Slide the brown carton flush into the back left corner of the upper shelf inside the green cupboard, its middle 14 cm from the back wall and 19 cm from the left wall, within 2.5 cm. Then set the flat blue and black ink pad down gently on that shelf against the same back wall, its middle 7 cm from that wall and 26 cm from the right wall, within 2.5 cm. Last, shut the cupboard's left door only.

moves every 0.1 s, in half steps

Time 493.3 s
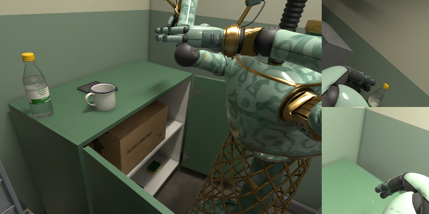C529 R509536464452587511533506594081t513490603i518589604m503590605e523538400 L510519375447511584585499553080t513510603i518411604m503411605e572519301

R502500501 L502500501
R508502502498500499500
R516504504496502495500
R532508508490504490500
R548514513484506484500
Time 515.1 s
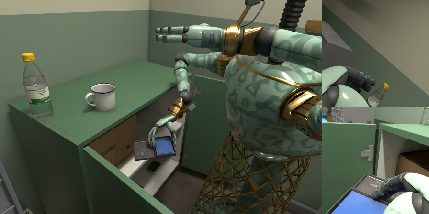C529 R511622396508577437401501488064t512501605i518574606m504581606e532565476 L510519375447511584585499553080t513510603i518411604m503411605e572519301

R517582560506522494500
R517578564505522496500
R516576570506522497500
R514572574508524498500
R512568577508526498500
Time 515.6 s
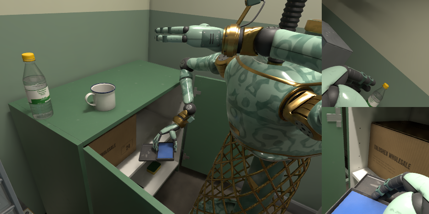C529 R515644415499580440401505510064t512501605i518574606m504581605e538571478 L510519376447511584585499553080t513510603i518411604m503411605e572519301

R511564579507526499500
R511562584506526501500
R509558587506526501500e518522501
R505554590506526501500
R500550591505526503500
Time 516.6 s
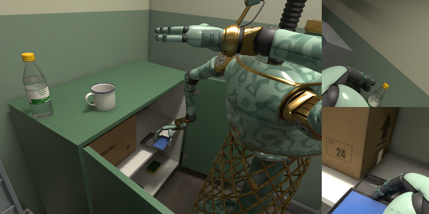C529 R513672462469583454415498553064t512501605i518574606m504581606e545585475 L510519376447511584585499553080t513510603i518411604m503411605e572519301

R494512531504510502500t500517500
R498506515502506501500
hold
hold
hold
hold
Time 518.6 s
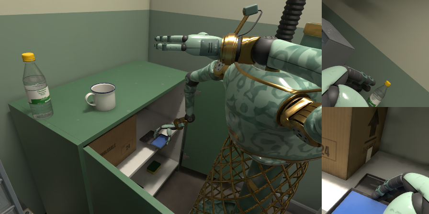C529 R512674467466583457418496557064t512501605i518575606m504581605e545587477 L510524375447511584585499553080t513510603i518411604m503411605e572524300

Re501500514 L503524499e499526502
Re503502515 L503528499e499528502
Re505502516 L503530499e497530501
Re505502516 L504532497e497534501
Re507502516 L504534497e497536501
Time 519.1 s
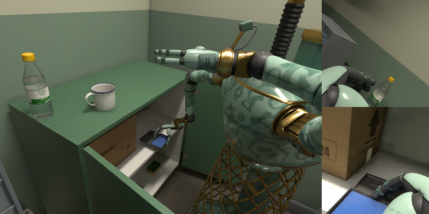C529 R512673467466583457418496557064t512501605i518575606m504581605e546587482 L510532376447511584585499553080t513510603i518411604m503411605e572532300

Re509502516 L504536497e499536502
Re512502516 L503538499e499538502
Re516504516 L503540499e497542501
Re517504514 L501542498e497542501
Re518504512 L502542496e497542501
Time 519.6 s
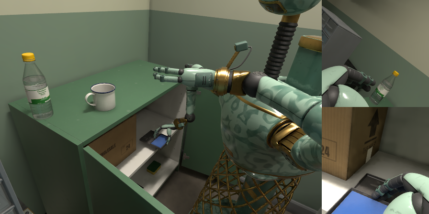C529 R512673467466583457418496557064t512501605i518575606m504581605e550588486 L510543376447511584585499553080t513510603i518411604m503411605e572543301

Re521504512 L504542497e497542501
Re522504510 L503544499e497542501
Re525506509 L503546499e496542503
Re526506507 L503546499e497542501
Re525506505 L503546499e497544501
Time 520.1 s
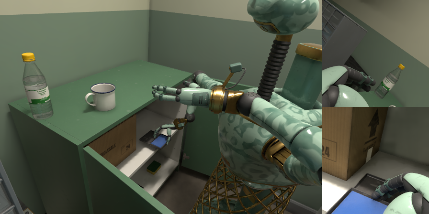C529 R512673467466583457418496557064t512501605i518575606m504581605e556589489 L510555375447511584585499553080t513510603i518411604m503411605e572554300

Re528506504 L503546499e497544501
Re529508502 L504544497e497544501
Re528508499 L504542497e497542501
Re524508497 L501542498e497540501
Re525508496 L501542498e497540501
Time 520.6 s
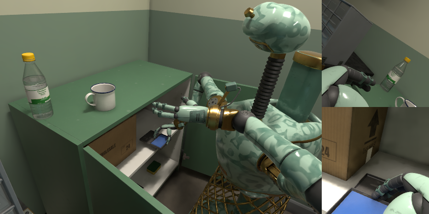C529 R512673467466583457418496557064t512501605i518575606m504581605e564591489 L510567375447511584585499553080t513510603i518411604m503411605e572566300

Re523508495 L503540499e499540502
Re524508493 L503540499e499540502
Re524508490 L503540499e499540502
Re522510489 L503540499e499540502
Re523510488 L503538499e499540502
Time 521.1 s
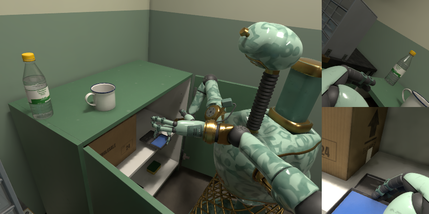C529 R512673467466583457418496557064t512501605i518575606m504581605e571592486 L510578376447511584585499553080t513510603i518411604m503411605e572577300

Re521510487 L501538498e500540500
Re520510484 L502536496e500540500
Re520510484 L504534497e502538501
Re520512481 L503532499e501536503
Re519512483 L503530499e499534502
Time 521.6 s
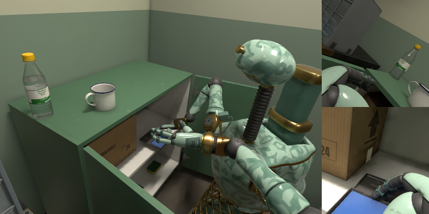C529 R512673467466583457418496557064t512501605i518575606m504581605e576595482 L510588375447511584585499553080t513510603i518411604m503411605e572588301

Re515510485 L501526498e499530502
R501502498e511510488 L501524498e499524502
Re510510490 L503524499e499522502
R502500501e512510491 L503520499e497520501
Re509508491 L503516499e497516501
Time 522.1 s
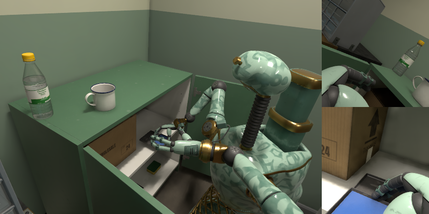C529 R512674467466583457418496557064t512501605i518575606m504581605e580597478 L510594375447511584585499553080t513510603i518411604m503411605e572595301

L501514498e500514500
L501512498e500510500
L503508499e498508499
R501500498 L503506499
hold
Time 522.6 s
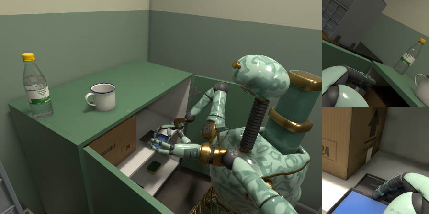C529 R512674467466583456418496557064t512501605i518575606m504581605e582598476 L510597375447511584585499553080t513510603i518411604m503411605e572597301

hold
R491500509
R479500518
R461502533497498501500
R443502549497496501500
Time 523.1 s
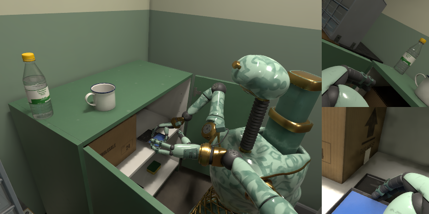C529 R507674471466583455418497557064t512501605i518575606m504581605e580601479 L510597375447511584585499553080t513510603i518411604m503411605e572597301

R431502558497496501500
R428500561
R425500561499498502500
R424502563
R424502563501500503500
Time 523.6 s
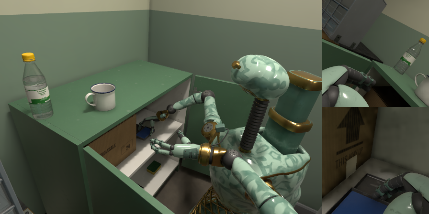C529 R489674485468582452416498554064t512501605i518575606m504581605e570616488 L510597375447511584585499553080t513510603i518411604m503411605e572597300

R426502564
R428504563503502504500
R432508561502502505500
R445510550502502505500t502516500i500490500m499493500
R459512537
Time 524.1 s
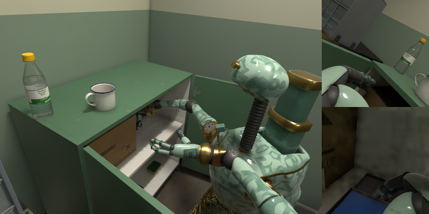C529 R468676503466581452416496554064t512501605i518575606m504581605e551632487 L510597376447511584585499553080t513510603i518411604m503411605e572597300

R476514523
R488514514
R495512509
R497512505502502501500t499516500
R498510504
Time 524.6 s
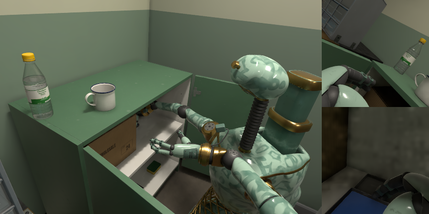C529 R464680507465581453416495555064t513501605i517575606m503581605e542637483 L510597375447511584585499553080t513510603i518411604m503411605e572597300

R499508502
R500506500
hold
R502504496
hold
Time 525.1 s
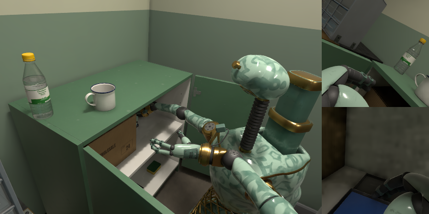C529 R463681508463581454417494555064t511501605i518575606m504582605e540639482 L511597375447511584585499553080t513510603i518411604m503411605e572597301

Rt503516500m500493500
hold
Rt502512501i500493500m500495500
Rt500504500i500498500m499498500
Rt499499500i500501500m499501500
Rt499498500i500502500m499502500
Rt499497500i499504500m500503500
Rt500496500i499505500m500504500
Rt501494499i499509499m499507500
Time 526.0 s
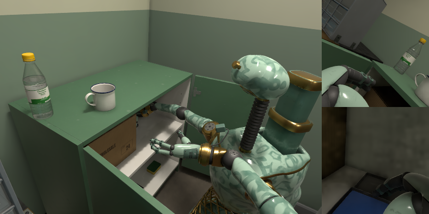C529 R463682508464581453417494555074t511496605i518579606m504586605e540639482 L510597375447511584585499553080t513510603i518411604m503411605e572597301

Rt501495499i499510499m499507500
Rt501496499i499510498
Rt501497500i499508497
Ri499506497m499500501
Ri499502499m498499501
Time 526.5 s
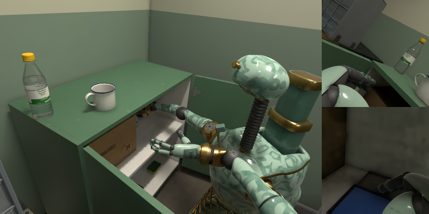C529 R463682508464581453417494555081t512491604i517589604m504593605e540639482 L510597375447511584585499553080t513510603i518411604m503411605e572597301

Ri500501500m498498501
Ri500501500m498497500
Ri501500500
Ri500498501m499497501
Rm499497501
Rm499496501
R503500499503498504500
R500498500506498510500
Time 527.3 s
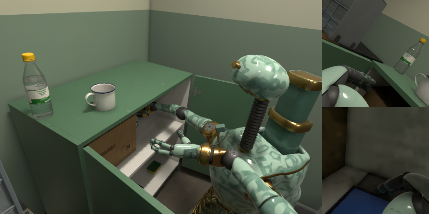C529 R463682508462581454416492554081t513491604i517588605m503590605e540639482 L510597375447511584585499553080t513510603i518411604m503411605e572597301

R499494502511500517500m499497500
R499488502514500524500
R500486500517500528500
R500488500518500526500m501500500
R498492504513500518500m501501500
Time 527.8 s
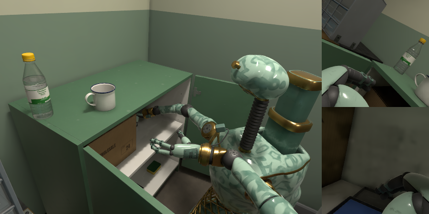C529 R462679509446576466421467551081t513491604i517588605m503587605e547636486 L510597375447511584585499553080t513510603i518411604m503411605e572597300

R495492504508502514500
R495496502
R497496501503500504500
hold
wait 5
R504498497
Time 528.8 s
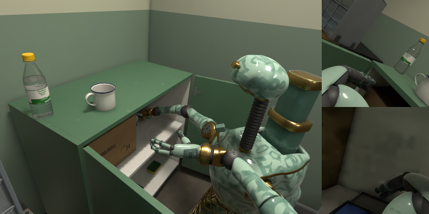C529 R460678510442575468423461551081t513491604i517588605m503588605e546637485 L510597375447511584585499553080t513510603i518411604m503411605e572597300

hold
hold
hold
R506498497 L500496488498498499500
R508494493 L495492477496494498500
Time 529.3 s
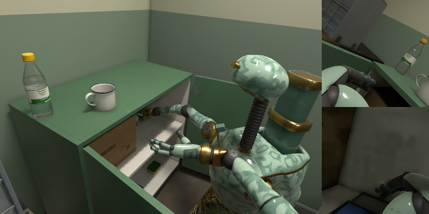C529 R461678510442575468423462551081t513491604i517588605m503588605e547637486 L510597374446512584584499554080t513510603i518411604m503411605e573597300

R515488490 L489486462494490494500
R522486485 L485482453490488492500
R529486480497498496500 L483482447491488491500
R538486473495498493500 L484482446491488491500
R548486467492498489500 L484482443491488491500
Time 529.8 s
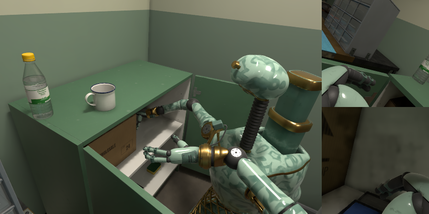C529 R468675505445576466421466551081t513491604i517588605m503588605e554628488 L505592361439523576578497563080t513510603i518411604m503411605e578598298

R555486462489498483500 L486482442491490491500
R558488457487498482500e532436492 L487484440490490490500
R559490455489498483500 L487486440491492488500
R562492454488498484500 L488488439491494488500
R562494454488500484500 L491490438491494488500
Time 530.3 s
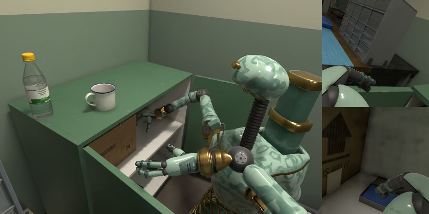C529 R484672493457580457417484553081t513491604i517588605m503588605e564613486 L501589344438536569573494568080t513510603i518411604m503411605e581599296

R562494454488502484500 L494492437490496485500
R561496456489502487500 L495496438492498482500
R557496458491502488500 L499504440493500480500
R550496464491502491500 L504512443492502477500
R535498474494500494500 L510522448494504474500
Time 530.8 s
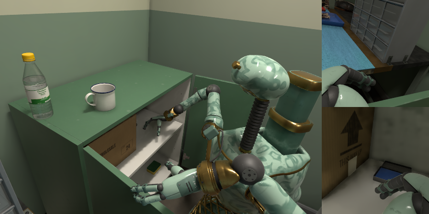C529 R499671482464580451417497556081t513491604i517588605m503588605e575604482 L501590328447552566571485569080t513510603i518411604m503411605e580600296

R523500483496500495500 L515528456495508472500
R512500491 L520532468496512470500
L524532477498512471500
L520526484497510476500
L515518490498508483500
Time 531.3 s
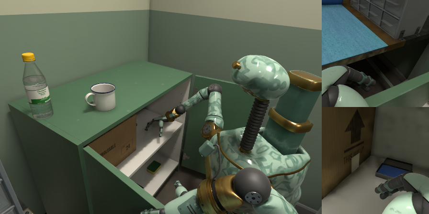C529 R501671481466580450417500556081t513491604i517588605m503588605e576602481 L506599321468565569572469562080t513510603i518411604m503411605e579600296

L510510494
hold
hold
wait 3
R500500500
R499500502
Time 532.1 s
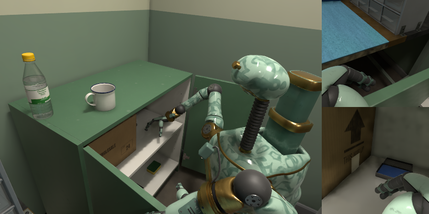C529 R501671481466580450417500556081t513491604i517588605m503588605e576602481 L507599321470566569572468562080t513510603i518411604m503411605e579601296

hold
hold
hold
L506502506
L514504512
L520502518501502498500
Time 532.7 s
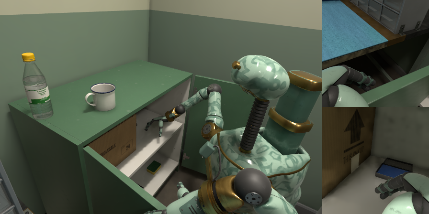C529 R501671481466580450417500556081t513491604i517588605m503588605e576602481 L508600322470566569572468562080t513510603i518411604m503411605e580601295

L522500522500504496500
L527498526500508491500
L533496536500514488500
L536496547501518487500
L538496555500518484500
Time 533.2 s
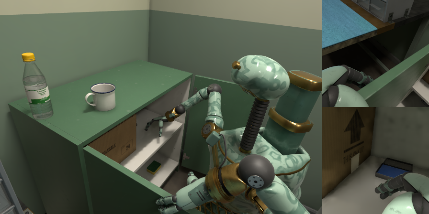C529 R501671481466580450417500556081t513491604i517588605m503588605e576602481 L516599331482568571574462555080t513510603i518410604m504409605e580599297

L537494561499518486500m500502500
L532496566499518486500m500501500
L529498568498516487500
L525496571499516490500
L519496572500514491500
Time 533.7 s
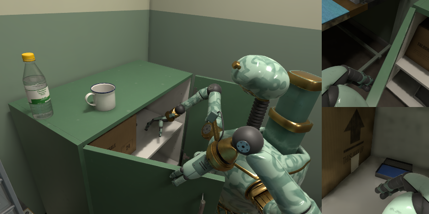C529 R501671481466580450417500556081t513491604i517588605m503588605e576602481 L524598347500570571576454545080t513510603i518410604m504411605e577593303

L515498572499514493500
L511498568498514495500
L506500560500512496500
L502500551501508498500
L500500541501506498500
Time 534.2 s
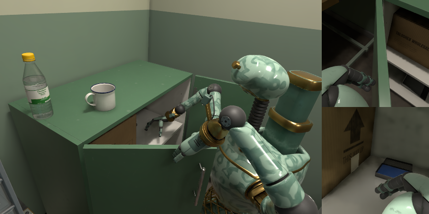C529 R501671481466580450417500556081t513491604i517588605m503588605e576602481 L527598367513571569579450536080t513510603i518411604m504411605e571588311

L500500534501506498500
L499500527502504501500
L500500521501504503500
L500500512
L501500507
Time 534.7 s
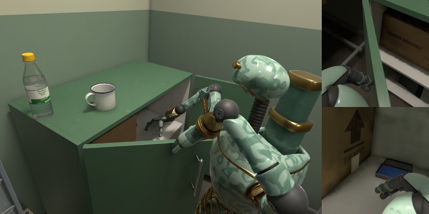C529 R501671481466580450417500556081t513491604i517588605m503588605e576602481 L526598374516571569580450533080t513510603i517410604m504411605e569586315

hold
hold
hold
hold
hold
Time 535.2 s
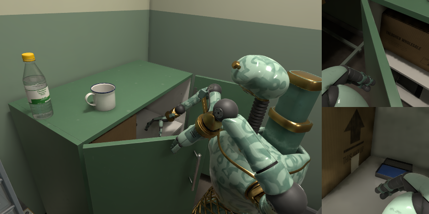C529 R501671481466580450417500556081t513491604i517588605m503588605e576602481 L526598374516571569580450533080t513510603i518411604m504411605e569586316

hold
L504500497
hold
hold
hold
L502500505
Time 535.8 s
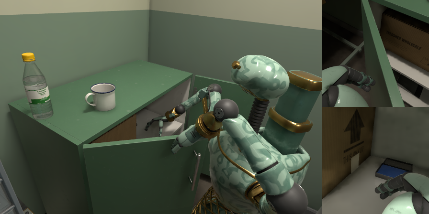C529 R501671481466580450417500556081t513491604i517588605m503588605e576602481 L526598374516571569580450533080t513510603i518411604m504411605e569586315

L502502513500502500500
L500500521500504500500
L496500528499504502500
L493500537501504503500
L490502547502506505500
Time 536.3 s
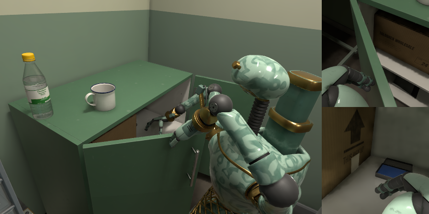C529 R501671481466580450417500556081t513491604i517588605m503588605e576602481 L525598381517571568581451531080t513510603i517410604m504411605e567585320

L484502558501508507500
L480502565500508509500
L474504568501508510500
L469506568502506513500
L463506567503506515500
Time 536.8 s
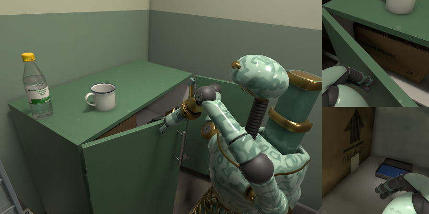C529 R501671481466580450417500556081t513491604i517588605m503588605e576602481 L519599398516573567587458525080t513510603i518410604m504411605e561584333

L459506562504504518500
L458504555504504518500
L461504547502502517500
L465504538503502515500
L470504529504502514500
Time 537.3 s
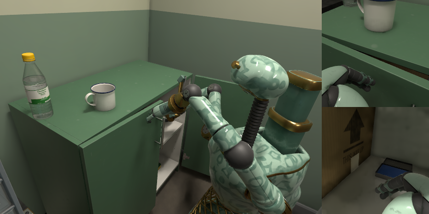C529 R501671481466580450417500556081t513491604i517588605m503588605e576602481 L506600414507573568594472520080t513510603i518411604m504411605e556587347

L477504521503500511500
L481504517501500510500
L486502513501500507500
L489502508
L496502503501500503500
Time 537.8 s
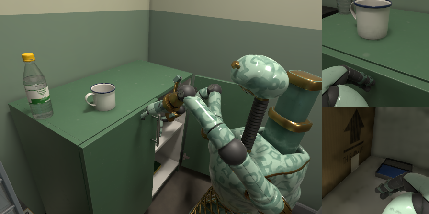C529 R501671481466580450417500556081t513491604i517588605m503588605e576602481 L501601418503573568595477520080t513510603i518411604m504411605e554589352

L501500498
hold
hold
L511496488
L519490474
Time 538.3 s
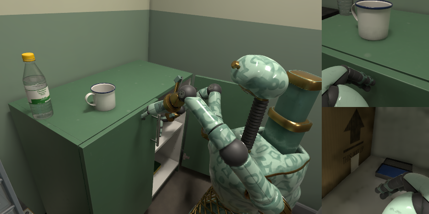C529 R501671481466580450417500556081t513491604i517588605m503588605e576602481 L502600416502573569596478520080t513510603i518411604m504411605e554589351

L530482455
L538476439
L544472433
L542472436
L532478451
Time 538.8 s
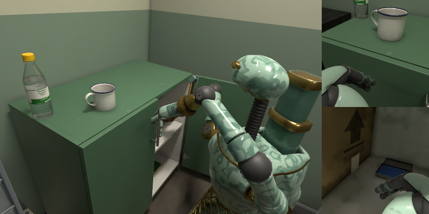C529 R501671481466580450417500556081t513491604i517588605m503588605e576602481 L511594402502572569596478520080t513510603i518411604m504411605e560584334

L520488468
L511494483
hold
L503500499
hold
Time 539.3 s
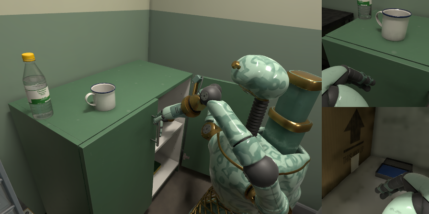C529 R501671481466580450417500556081t513491604i517588605m503588605e576602481 L514592398502573569596478520080t513510603i518411604m504411605e562584331

hold
hold
hold
hold
hold
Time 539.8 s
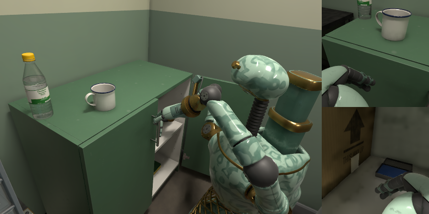C529 R501671481466580450417500556081t513491604i517588605m503588605e576602481 L514592398502573569595478520080t513510603i518411604m504411605e562584331

done
